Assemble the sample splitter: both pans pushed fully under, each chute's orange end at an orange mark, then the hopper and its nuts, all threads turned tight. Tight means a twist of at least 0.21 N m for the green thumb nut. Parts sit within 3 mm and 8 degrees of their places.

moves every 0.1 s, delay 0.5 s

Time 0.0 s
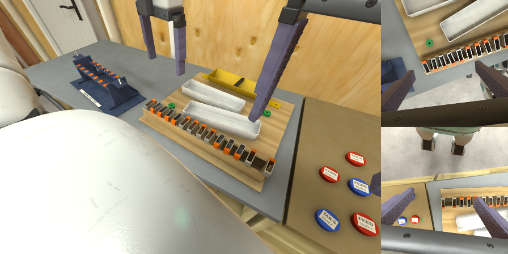C548 R539541282500600500431500573128e586486225 L485559368500600500569500428128e420498331 E546548

hold
R500497500 L500497500
R500491500e500491500 L500491500e500491500
R500483500e500482500 L500482500e500482500
R500477500e500478500 L500476500e500477500
R500474500e499478500 L500474500e501477499
R500477500e499479500 L500478500e501479500
R500480500e500480500 L500481500e500480500
R500483500e501481500 L500484500e499481501
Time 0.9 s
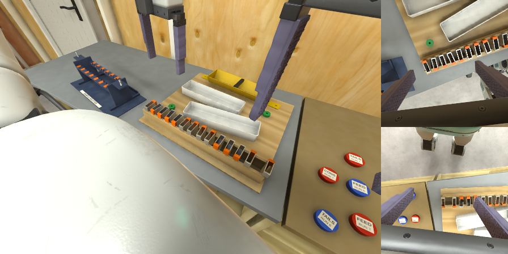C548 R539541282500600500431500573128e586487225 L485558368500600500569500428128e420499331 E546548

R500489500e502484500 L500489500e499485501
hold
hold
hold
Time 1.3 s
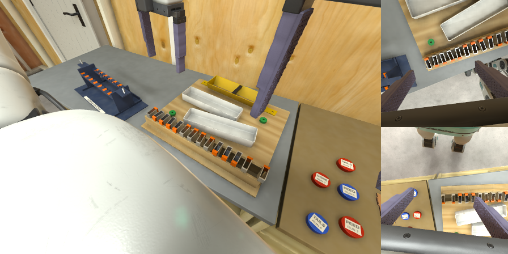C548 R539539282500600500431500573128e586486225 L485557368500600500569500428128e420497331 E546548

hold
hold
B500500501
B500500505
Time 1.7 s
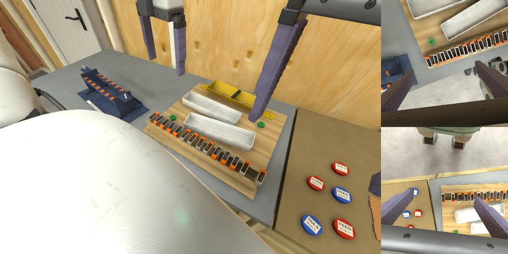C548 R539541282500600500431500573128e586486225 L485559368500600500569500428128e420498331 E546548

B500500512
B500500520
B500500526
R499500500 L499500500 B500500532
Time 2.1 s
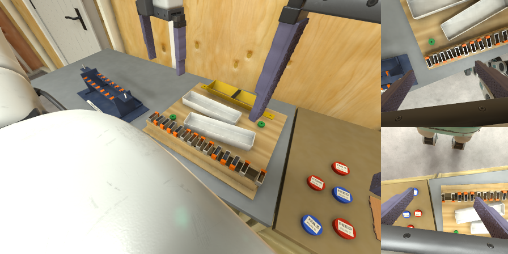C548 R539541282500600500431500573128e586486224 L485558368500600500569500428128e420498331 E546548

B500500538
L499500500 B500500544
L499500500 B500500550
B500500556
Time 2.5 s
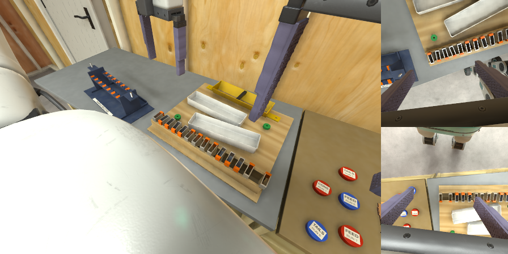C548 R539541282500600500431500573128e586486225 L485558368500600500569500428128e420498331 E546548

B500500560
B500500564
B500500569
R499500501 L499500500 B500500573
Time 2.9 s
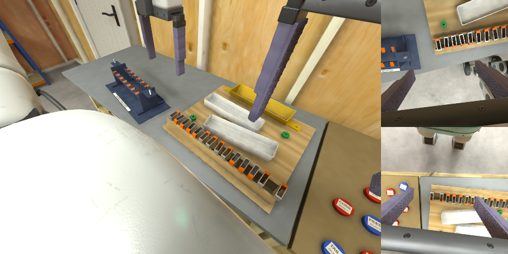C548 R539541282500600500431500573128e586486225 L485558368500600500569500428128e420498331 E546548

B500500575
B500500577
B500500580
B500500582
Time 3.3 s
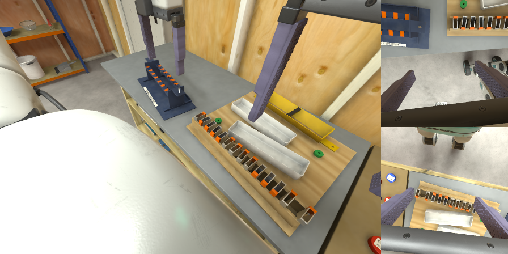C548 R539541282500600500431500573128e586486222 L485558368500600500569500428128e423498333 E546548

B500500583
B500500583
B500500583
B500500582
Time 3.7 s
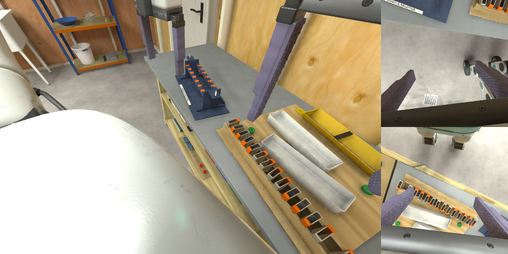C548 R539541282500600500431500573128e586486225 L484559368500600500569500428128e419499331 E546548

B500500580
B500500579
B500500577
B500500574
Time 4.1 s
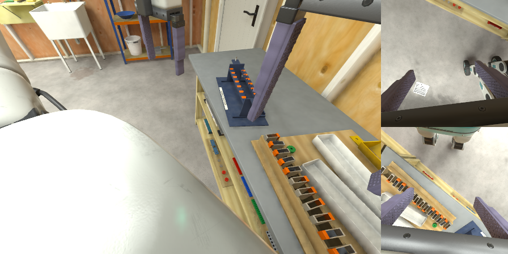C548 R539541282500600500431500573128e586486225 L484559368500600500569500428128e419499331 E546548

B500500570
B500500566
B500500562
B500500557
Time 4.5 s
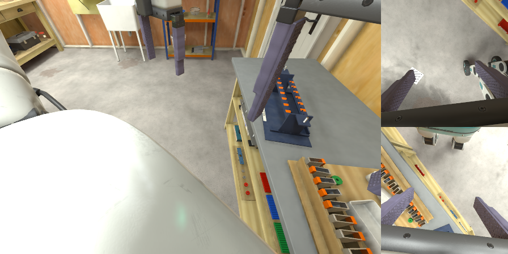C548 R539541282500600500431500573128e586486222 L484559368500600500569500428128e423499333 E546548

B500500552
R501500499 L501500500 B500500547
B500500541
B500500535
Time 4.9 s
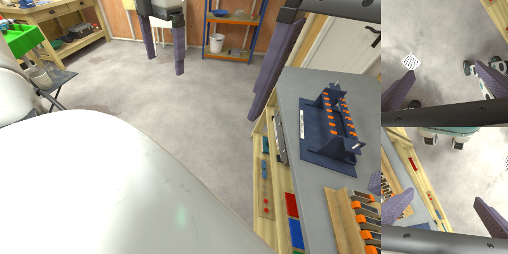C548 R539541282500600500431500573128e586486225 L484559368500600500569500428128e419499331 E546548

B500500529
B500500522
L501500500 B500500515
R501500500 B500500509
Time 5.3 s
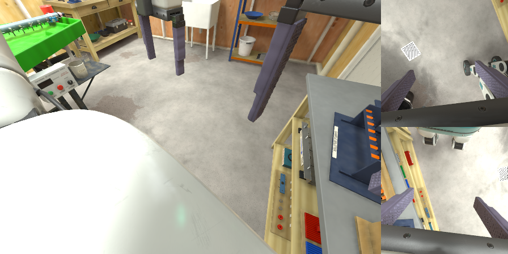C548 R539541282500600500431500573128e586486225 L485559368500600500569500428128e420499331 E546548

B502500503
B508500500
L501500500 B519500499
B531500500
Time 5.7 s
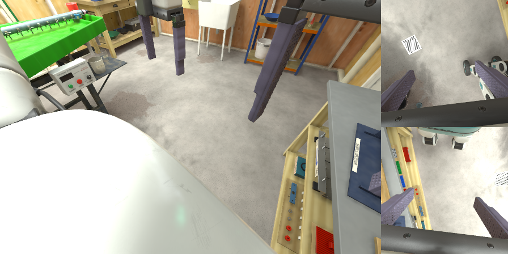C548 R539541282500600500431500573128e586486225 L485559368500600500569500428128e420498331 E546548

B541500500
B550500500
B557500500
B561500500
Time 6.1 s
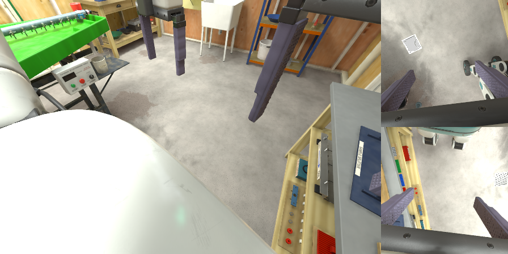C548 R539541282500600500431500573128e586486224 L485558368500600500569500428128e419498330 E546548

B564500500
B565500500
B563500500
B559500499
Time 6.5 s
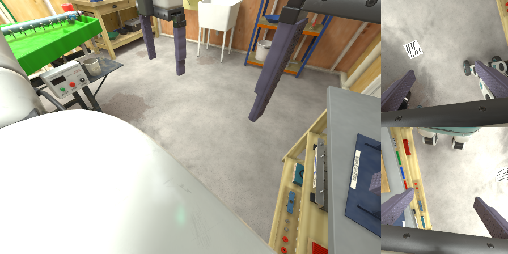C548 R539541282500600500431500573128e584486223 L485558368500600500569500428128e418498329 E546548

B554500499
B548500500
B539500500
B529500500
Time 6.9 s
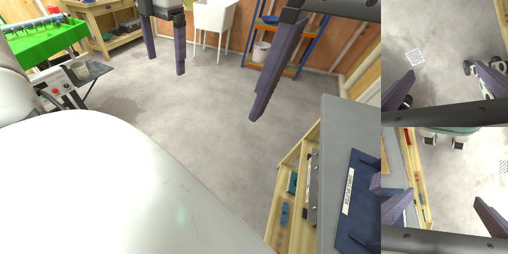C548 R539541282500600500431500573128e586486225 L485559368500600500569500428128e420498331 E546548

B518500500
hold
hold
B500500500
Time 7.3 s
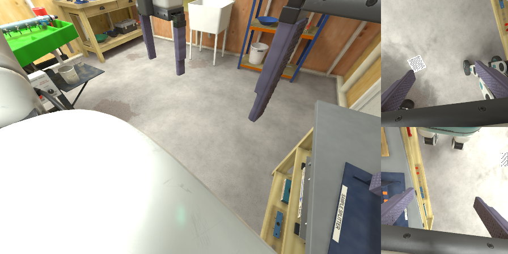C548 R539541282500600500431500573128e585486223 L485559368500600500569500428128e418498329 E546548

B502500500
B504500500
B505500500
B506500500
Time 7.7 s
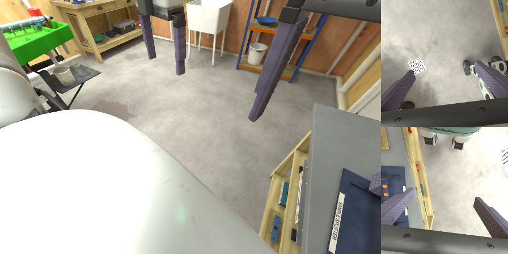C548 R539541282500600500431500573128e586486225 L485559368500600500569500428128e420498331 E546548

B506500500
B507500500
B507500500
B508500500
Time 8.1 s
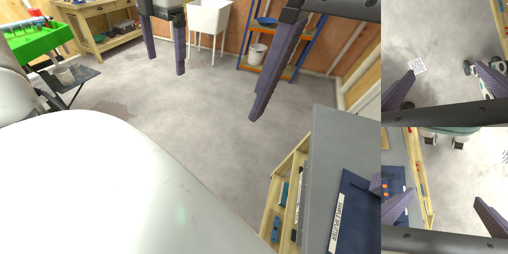C548 R539541282500600500431500573128e586486225 L485558368500600500569500428128e420498331 E546548

B508500500
B509500500
B510500500
B510500500
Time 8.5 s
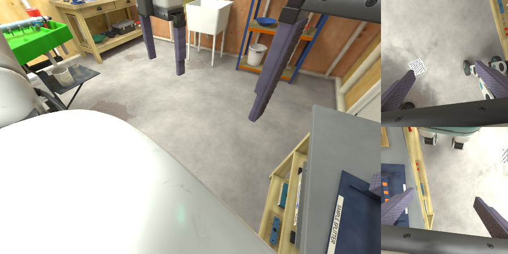C548 R539541282500600500431500573128e586486224 L485558368500600500569500428128e420498331 E546548

B510500500
B510500500
B510500500
B511500500
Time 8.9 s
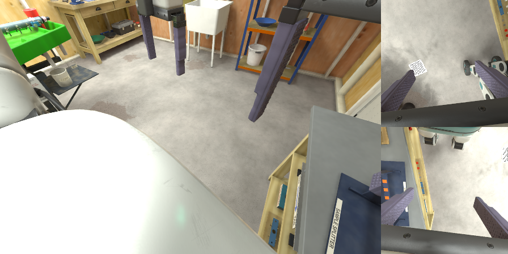C548 R539541282500600500431500573128e586486225 L485558368500600500569500428128e420498331 E546548

B511500500
B510500500
B510500500
B510500500
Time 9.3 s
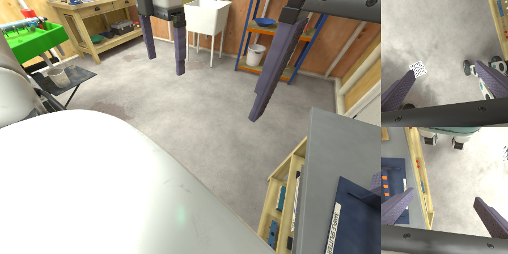C548 R539541282500600500431500573128e586486225 L485558368500600500569500428128e420498331 E546548

B510500500
B509500500
B509500500
B508500500
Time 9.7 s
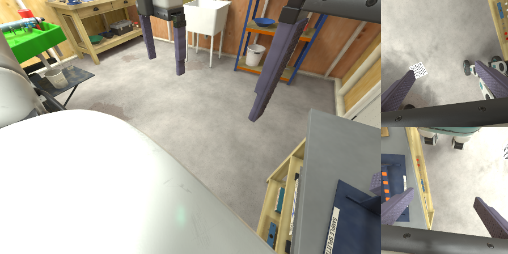C548 R539541282500600500431500573128e586486224 L485558368500600500569500428128e420498331 E546548

B508500500
B507500500
B506500500
B505500500
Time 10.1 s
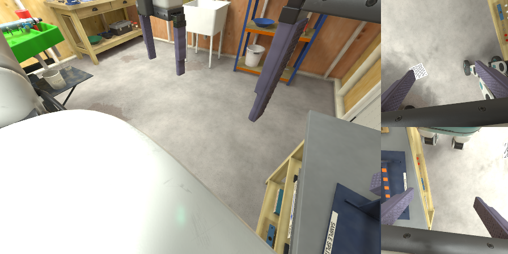C548 R539541282500600500431500573128e586486225 L485558368500600500569500428128e420498331 E546548

B505500500
B504500500
B503500500
hold
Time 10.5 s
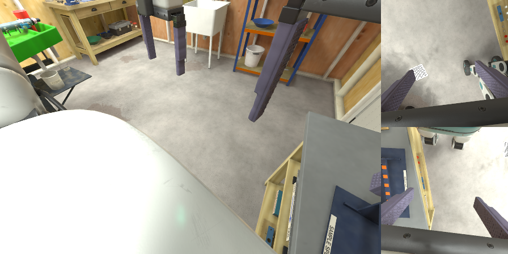C548 R539541282500600500431500573128e586486225 L485558368500600500569500428128e420498331 E546548

B501500500
hold
hold
hold
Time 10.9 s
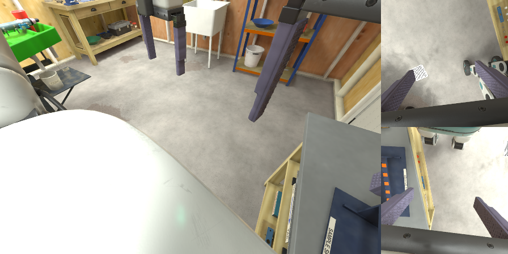C548 R539541282500600500431500573128e586486225 L485559368500600500569500428128e420498331 E546548

hold
hold
hold
hold
hold
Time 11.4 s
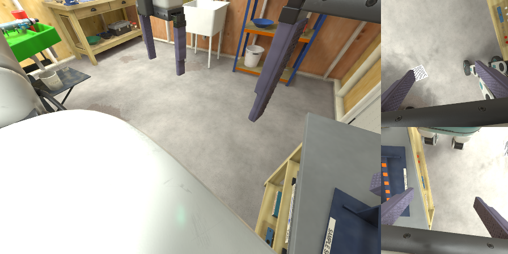C548 R539541282500600500431500573128e586486225 L485558368500600500569500428128e420498331 E546548

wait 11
B496500500
B485500500
B473500500
B467500500
B474500500
B488500501
B499500509
B502500523
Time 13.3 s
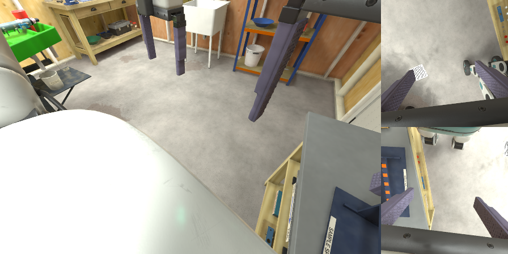C549 R539541282500600500431500573128e584486223 L485559368500600500569500428128e418498329 E546548

L499500500 B502500539
R497499499 L497499499 B501500552
L498500500 B500500561
B499500567
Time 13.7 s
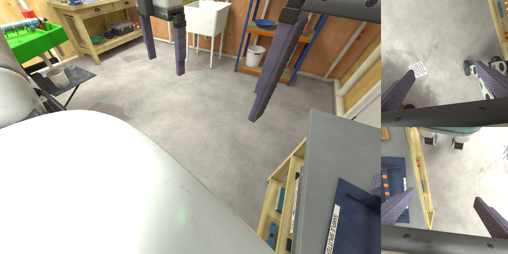C548 R539541282500600500431500573128e587486226 L485558368500600500569500427128e420498331 E546548

L499500500 B499500570
R499500500 B500500569
B500500563
L501500500 B500500554
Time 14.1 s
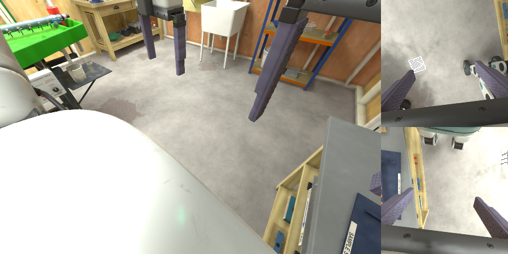C548 R539541282500600500431500573128e586486227 L485558368500600500569500428128e417498329 E546548

B500500542
B500500528
R501500499 L502500500 B500500513
B506500502
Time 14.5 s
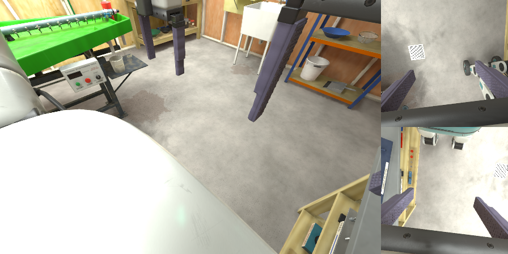C548 R539541282500600500431500573128e586486227 L484559368500600500569500428128e417499329 E546548

B517500499
L502500501 B531500499
B543500500
B552500500
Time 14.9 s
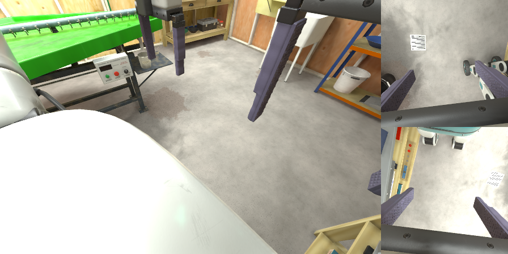C548 R539541282500600500431500573128e586486225 L485559368500600500569500428128e420498331 E546548

B558500500
B560500499
B558500499
B552500500
